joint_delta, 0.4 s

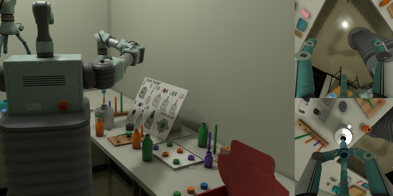R joints 97 34 -84 73 -132 126 54, 591 -248 285, 0 0 -100, -50 87 0, 22, tips 0 -17 146, 18 10 147, -17 11 147. L joints 130 40 -92 101 -105 135 -75, 406 201 473, 0 0 -100, 0 -100 0, 142, tips 0 82 147, 71 -41 147, -71 -41 147. Torso joints 380. Base. Camera -1294 -147 687, 95 -18 -26, -19 -98 1

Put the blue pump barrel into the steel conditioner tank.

R434510522498508446517485t500511494i483490490m517489490 B500500500
